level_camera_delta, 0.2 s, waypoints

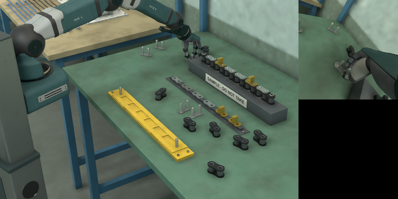R 141 925 1957, 0 100 0, 75 0 66, 17, tips 16 33 123, 21 63 124, 4 67 124. Base. Camera 950, -2 50 87, 100 5 0

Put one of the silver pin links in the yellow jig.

R500500500500500500503t500493502i500503502m500500501 B500500500
